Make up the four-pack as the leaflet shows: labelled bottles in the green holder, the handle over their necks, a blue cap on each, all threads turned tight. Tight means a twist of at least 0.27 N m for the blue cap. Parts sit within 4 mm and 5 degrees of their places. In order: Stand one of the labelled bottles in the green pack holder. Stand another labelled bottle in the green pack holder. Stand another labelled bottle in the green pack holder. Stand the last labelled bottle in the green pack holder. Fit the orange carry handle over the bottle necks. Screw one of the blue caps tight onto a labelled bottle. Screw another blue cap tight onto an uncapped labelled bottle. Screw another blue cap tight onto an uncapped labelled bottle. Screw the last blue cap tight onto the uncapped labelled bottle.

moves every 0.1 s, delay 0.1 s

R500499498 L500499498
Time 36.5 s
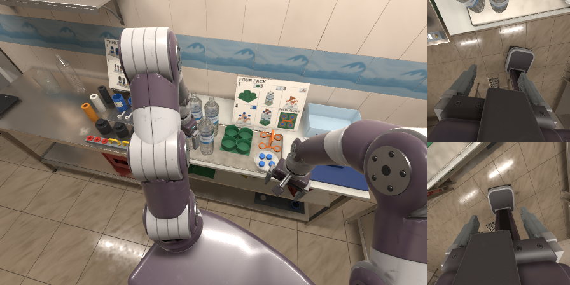C554 R556655316500600500584500445094e556543274 L472656366500600499584500445094e474542326

R500497498 L500496498
R500490498e500491500 L501490498e500491500
R501482498e500482501 L501482498e500483501
R501477499e500478500 L500476498e500478500
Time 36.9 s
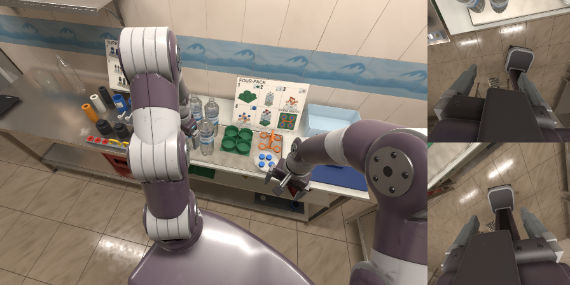C554 R555654316500600500584500445094e556544273 L472656366500600499584500445094e474543325

R500474499e500477497 L500473499e500477497
R500475498e500478497 L500475499e500478498
R500479498e500480500 L501479498e500480500
R500481498e500481501 L501481498e500481501
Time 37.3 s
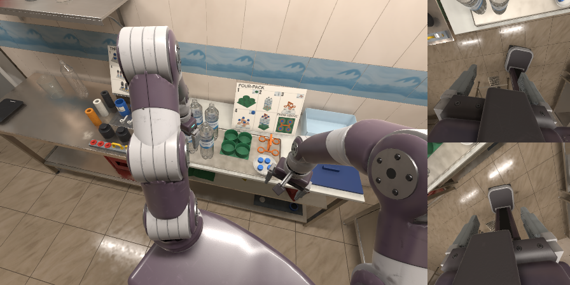C554 R556653316500600500584500445094e556542273 L472654366500600499584500445094e474541325

R500483498e500482502 L500482499e500482502
R501488499e500485504 L500487499e500485504
hold
hold
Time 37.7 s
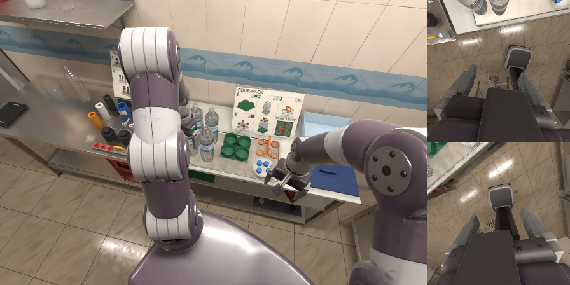C554 R556655316500600500584500445094e556543274 L472656367500600499584500445094e474542326

hold
hold
hold
R500499498 B502501501
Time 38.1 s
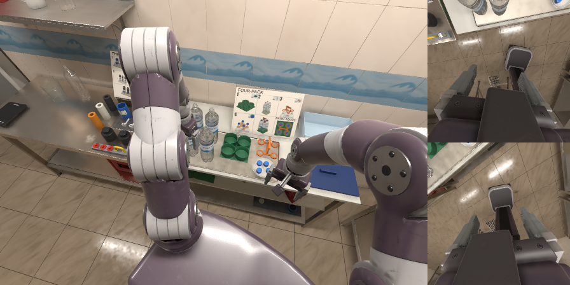C554 R556655316500600500584500445094e556543273 L472656366500600499584500445094e474542326

B508503505
B517506512
B527510520
B536514526
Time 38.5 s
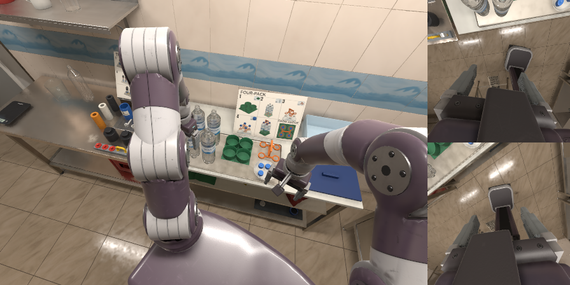C554 R556655317500600500584500445094e556543274 L472655367500600500584500445094e474542327

B544518531
B550520535
B554522539
B557523541
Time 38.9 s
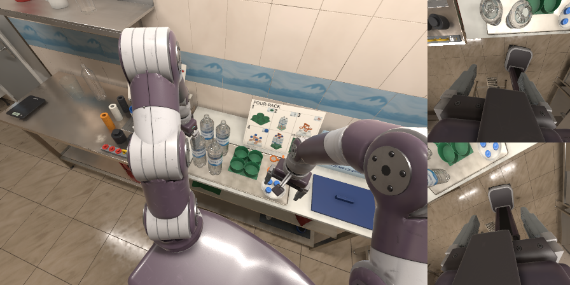C554 R555655316500600500584500445094e555543270 L471656367500600499584500445094e474542324

L499499498 B558524542
B557523541
B554522539
B550520536
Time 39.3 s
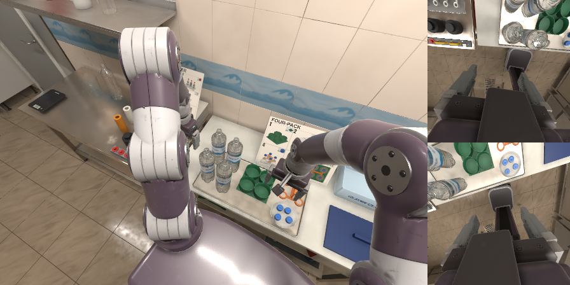C554 R555655316500600500584500445094e555543273 L471656366500600499584499445094e473542325

B544518532
B537514526
B528511520
B518507513
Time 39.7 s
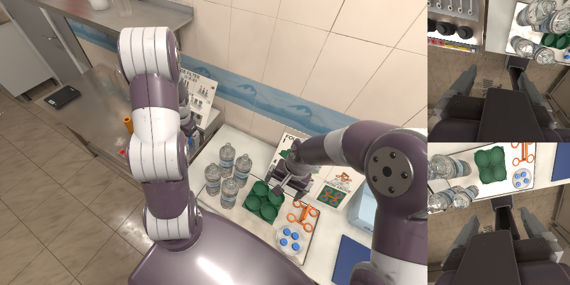C554 R555655315500600500584500445094e555542271 L471656365500600499584499445094e473542323

B508503506
hold
hold
hold
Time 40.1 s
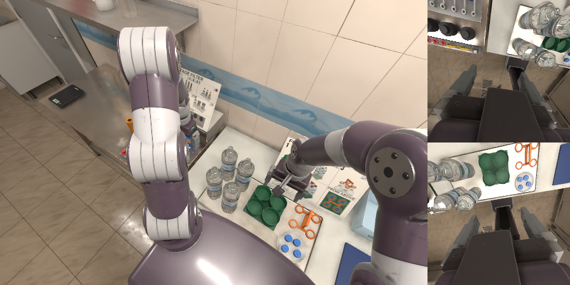C554 R555655315500600500584500445094e556542272 L471656365500600499584500445094e474542325

hold
hold
hold
hold
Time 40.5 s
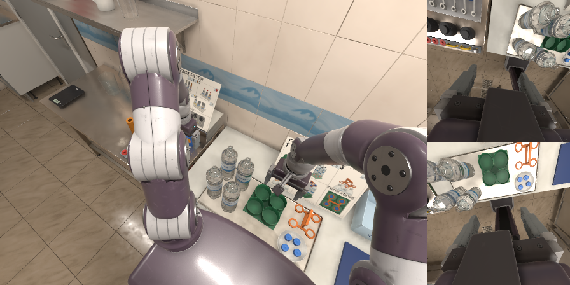C554 R556655316500600500584500445094e556543273 L471656366500600499584499445094e474542326

hold
R514504497500500500460 L514504488500500500461
R529511498500500500460 L530510480
R543517498500500500464 L543515474
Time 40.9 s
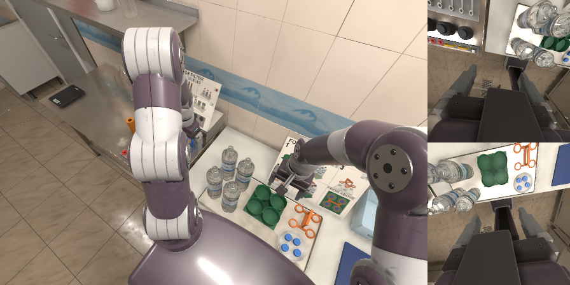C554 R560656317500600500584500445070e558543275 L476658364500600499584499445080e476542326

R553520498 L551518469501501500500
R557522498501501500500 L554519466
R557524497 L554519465
R554529496 L553519464
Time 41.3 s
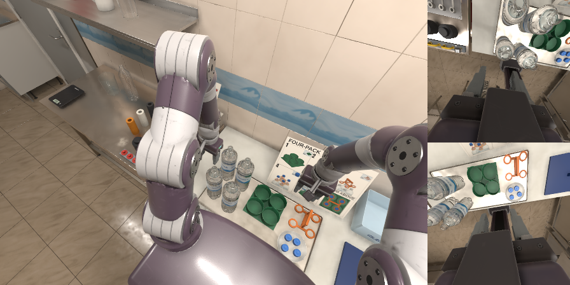C554 R582666316498600500583501445050e569549279 L497666350498600500583501445055e487544325

R549535497500501498500 L550519465500501498500
R542542497 L542515471
R535548498 L532511479
R526554498 L517506488
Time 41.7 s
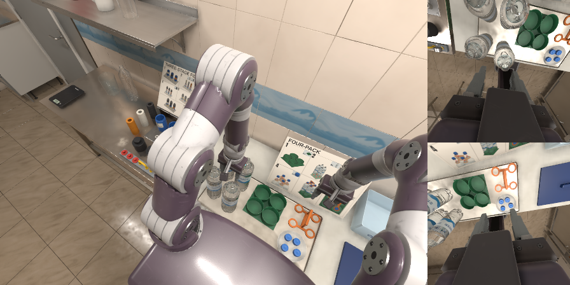C554 R604686316499600499583501444050e588567287 L518674337499600501583501444055e507550322

R518557499501501499500 L505502495
R512559499
R509560498
R508559499 L499499499
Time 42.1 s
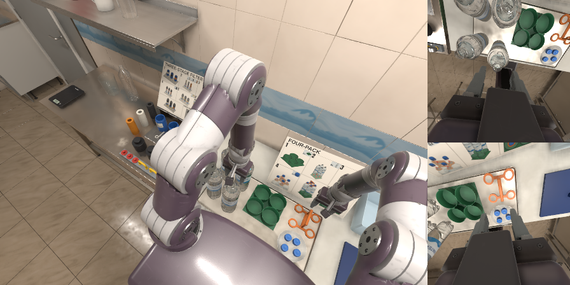C554 R610709315499600499582501443050e595585291 L519675336500600500583501444055e508550321

R508555499
R506545498
R504532498
R502516499
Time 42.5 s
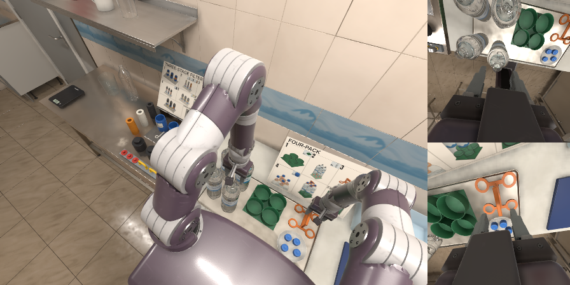C554 R613731315499600499582501443050e599608293 L519675336500600500583500444055e507550321

hold
hold
hold
hold
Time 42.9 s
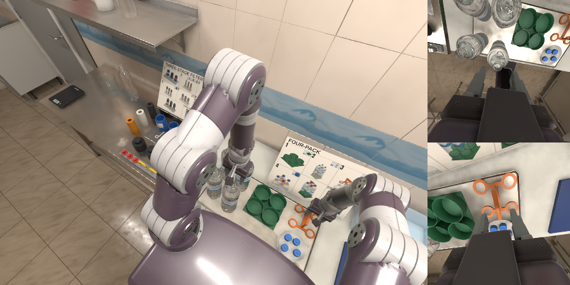C554 R614734315500600500582500443050e599612293 L519675336500600500583500444055e508550321

hold
hold
L499499499
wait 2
L497508497
L495517494
L496524494
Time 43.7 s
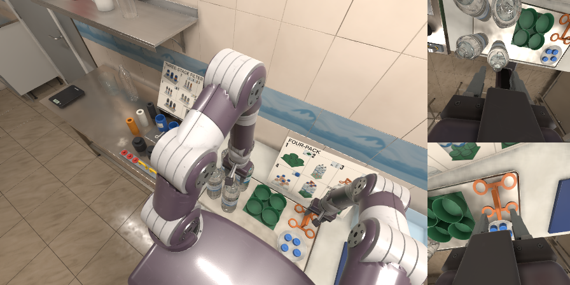C554 R614734315500600500582500443050e599612293 L519678335500600500583500444055e509553324

L496527496
L497523497
L498516498
L499507499
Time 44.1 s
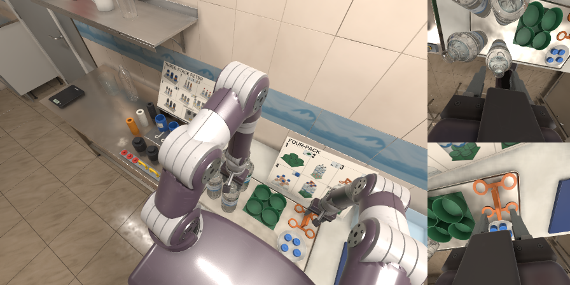C554 R614734315500600500582500443050e599612293 L518688334500600500583500444055e513562328

L499501499
hold
L499499499500500500460
L499499499500500500460
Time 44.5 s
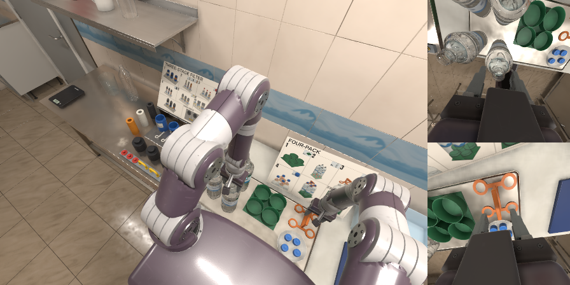C554 R614734315500600500582500443050e599612293 L517689334500600500583500444053e514562329

L500499499500500500463
hold
L499498500
L499493500
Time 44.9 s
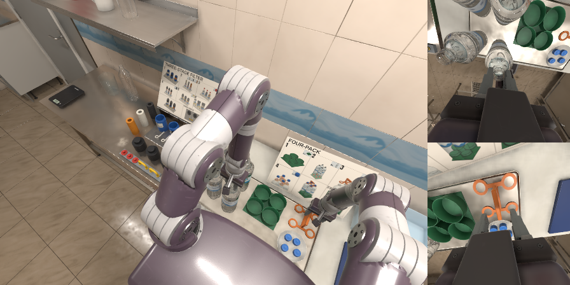C554 R614734315500600500582500443050e599612293 L518689333500600500583500444025e514562329

L500485499
R499498499 L500474498
L502463498
L515466494
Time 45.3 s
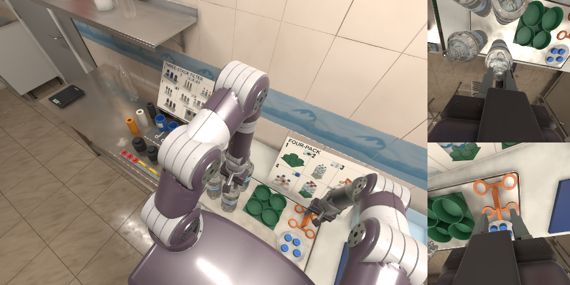C554 R614734315500600500582500443050e599612292 L518682333500600499583500444025e510554323

L530476490
L541486487
L547494487
L548497487
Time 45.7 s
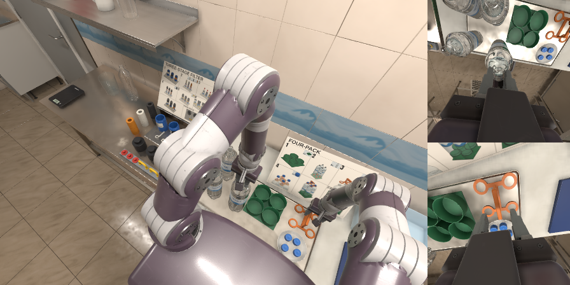C554 R614734315500600500582500443050e599612293 L531674329499600499583501444026e517551315

L547497486
L546496485501500498500
L545496485
L542496487
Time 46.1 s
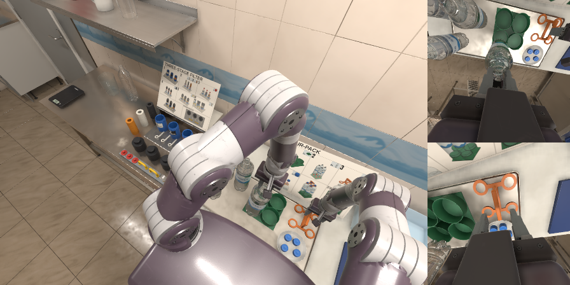C554 R613734315500600500582500443050e599612293 L549675324499600499583501444026e524554309

L537496489
L530496492
L521496494
L511496496
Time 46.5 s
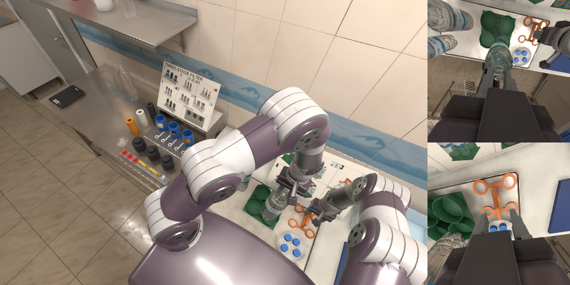C554 R613734315500600500582500443050e598612293 L566675319499600500583500444026e532559305

hold
hold
hold
hold
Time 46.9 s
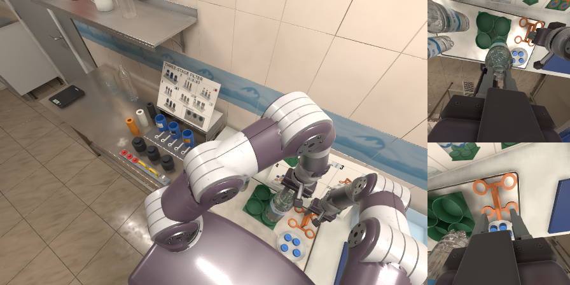C554 R613734315500600500582500443050e599612293 L569675318500600500583500444025e532559304

hold
L498504499
L497512500
L497517499
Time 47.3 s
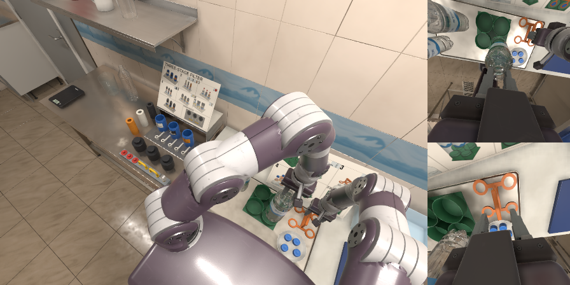C554 R614734315500600500582500443050e599612293 L568678319500600500583500444025e534562305

L498519499
L498517499
L498515499500500501530
L499507499
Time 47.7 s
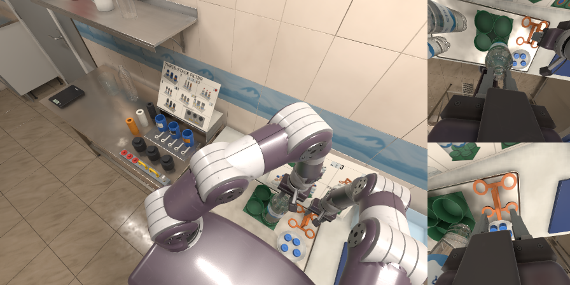C554 R613734315500600500582500443050e599612293 L568688318499600501583501444025e538569306

L498500499
hold
L498498500
L498487500
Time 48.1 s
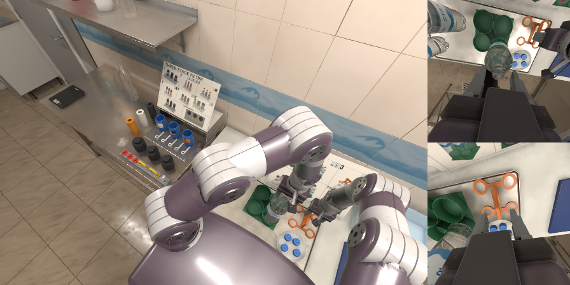C554 R614734315500600500582500443050e599612293 L569689319500600500583500444055e538569307

L496476502
L489470512
L479470525
L470482537
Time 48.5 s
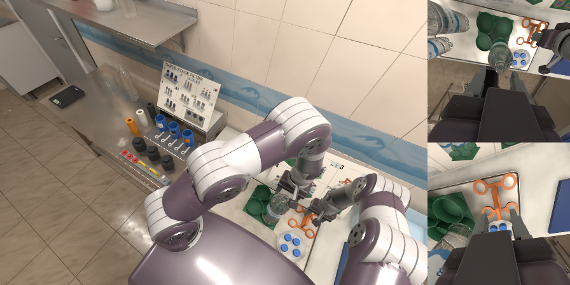C554 R613734315500600500582501443050e599612293 L567680321500600500583500444055e533563307

L465495546
L462501549
L462501549
L463501547
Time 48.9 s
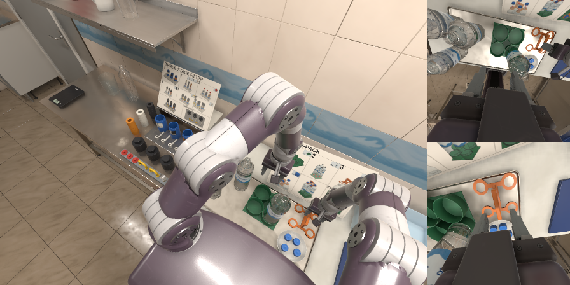C554 R614734315500600500582500443050e599612293 L551676342500600499583499444055e521559322

L465501544
L470500536
L478500526
L488500514
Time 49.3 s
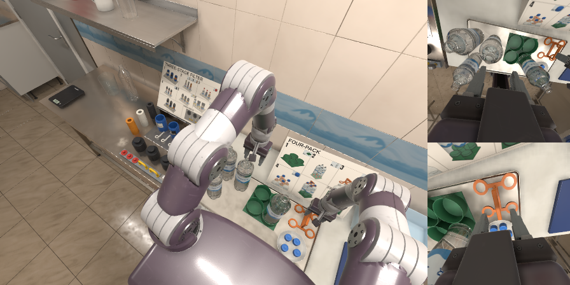C554 R614734315500600500582500443050e599612293 L538676360501600499583499444055e513560331

hold
hold
L499499498501500500500
L499499499
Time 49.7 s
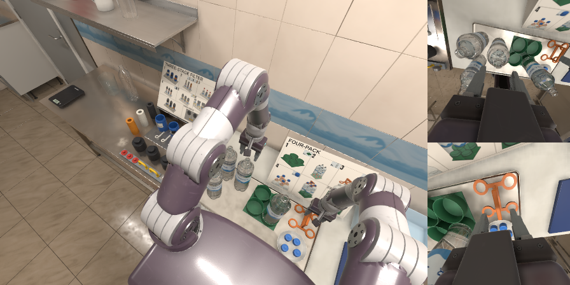C554 R614734315500600500582500443050e599612293 L537676362500600500583500444055e513560331

hold
L499501499
L499508500
L499516500
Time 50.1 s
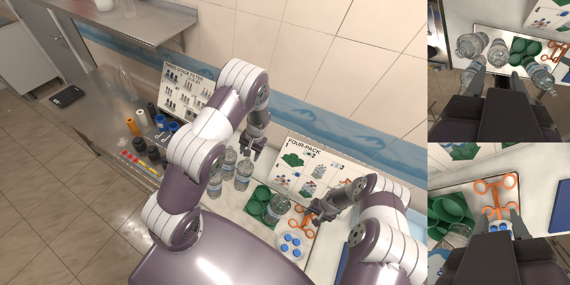C554 R614734315500600500582500443050e599612293 L537676362500600500583500444055e513561332

L499521500
L499524500
L499520500
L499514499
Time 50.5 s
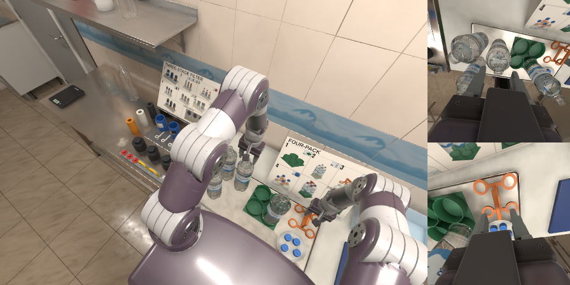C554 R614734315500600500582500443050e599612293 L536687363500600500583500444055e516569336

L499506499
hold
hold
L500499499500500500460
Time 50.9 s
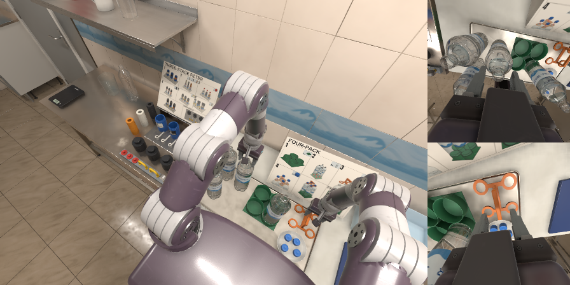C554 R614734315500600500582500443050e599612293 L536690363500600500583500444055e516570336

L500499499500500500460
L499499499500500500460
L499499499500500500475
L499498499
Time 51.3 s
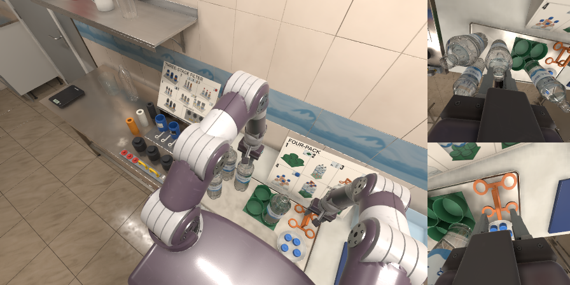C554 R614734315500600500582500443050e599612293 L536690363500600500583500444025e516570336

L499492499
L499484499
L501472500
L504462498
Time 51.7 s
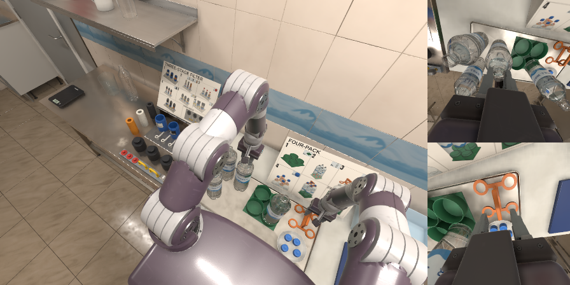C554 R614734315500600500582500443050e599612292 L536688362499600499583500444026e516569335

L515466491
L530476485
L541487481
L545494479
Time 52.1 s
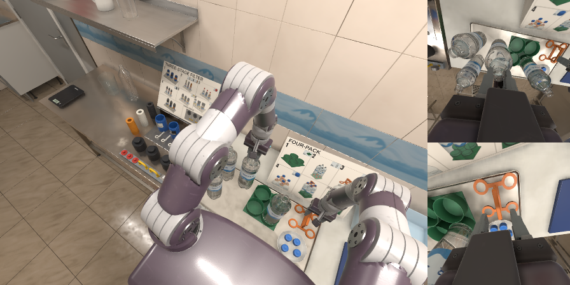C554 R614734315500600500582500443050e600612293 L543676359499600500583501444026e517561329

L545497477
L543496476
L541495474
L539495474
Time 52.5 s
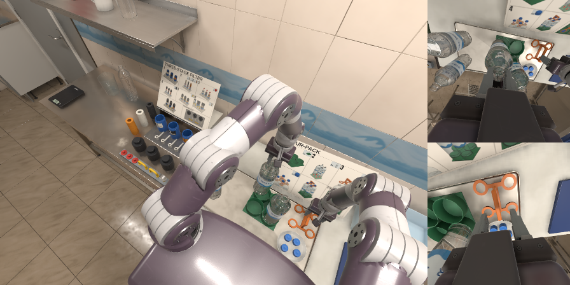C554 R613734315500600500582500443050e598612292 L562676350499600500583501444026e526565322

L535496476
L529496479
L521495485
L513495490
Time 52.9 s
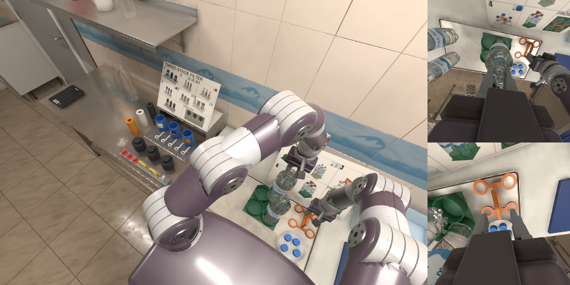C554 R613734315500600500582500443050e598612293 L579675339499600500583501444026e535569314

L505496495
hold
hold
hold
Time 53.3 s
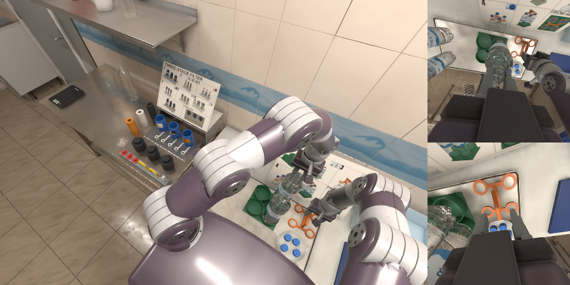C554 R613734315500600500582500443050e598612293 L582676337499600500583501444026e536570314

hold
hold
L498495499
L497495499
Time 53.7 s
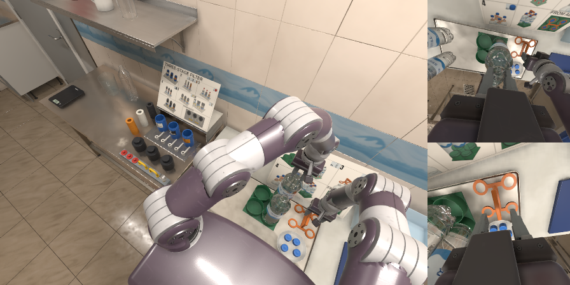C554 R613734315500600500582500443050e598612293 L582676337499600500583501444026e536570314

hold
L497495499
hold
hold
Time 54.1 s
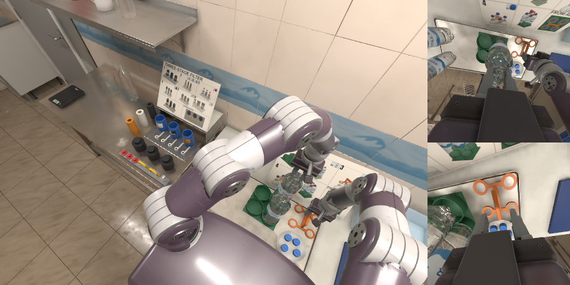C554 R613734315500600500582500443050e599612293 L581675337499600500583501444026e536570313

L498503498
L498512496
L498518496
L499519498
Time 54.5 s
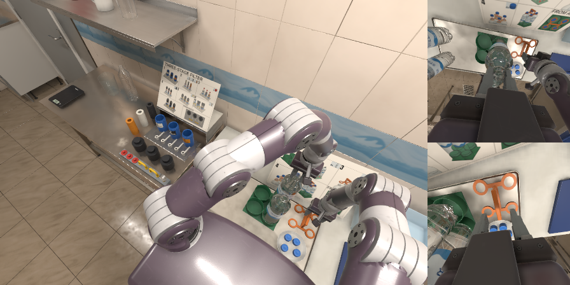C554 R613734315500600500582500443050e599612293 L581680336500600500583500444026e538574314

L498516499
L498515499500500500530
L498508499
L497502499500500500500
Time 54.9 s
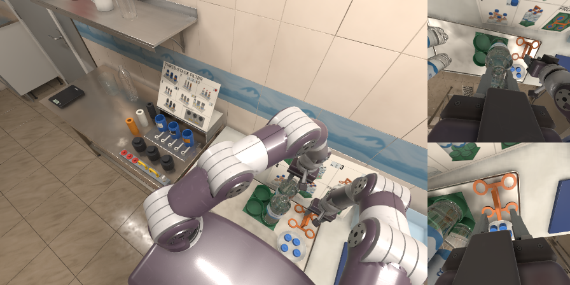C554 R613734315500600500582500443050e599612293 L582689336500600500583500444056e540579315

hold
L498498500
L498486500
L494473501
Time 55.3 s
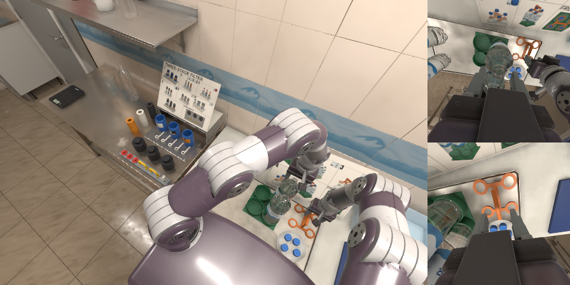C554 R614734315500600500582500443050e599612293 L582689337500600500583500444056e540579315

L480469510
L464473521
L452484530
L446495535
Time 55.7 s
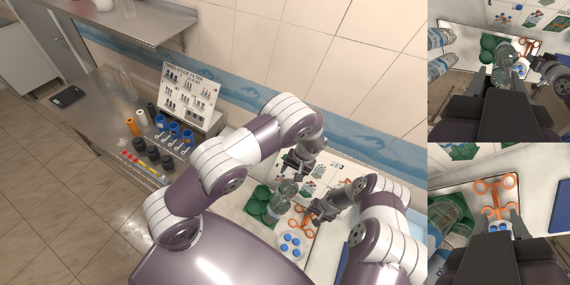C554 R613734315500600500582501443050e599612293 L571676344501600500583500444056e530566320

L443500536
L443500536
L443500536
L443500535
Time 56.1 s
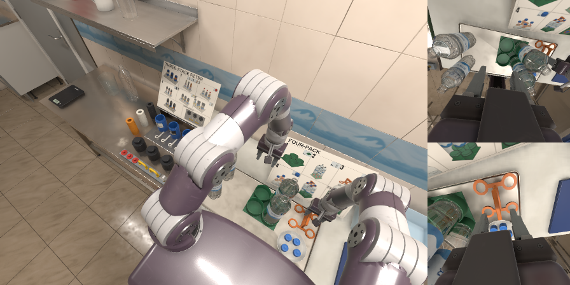C554 R614734315500600500582500443050e599612293 L551676357501600500583499444056e520563327

L443500535
L445501534
L453501528
L465500521
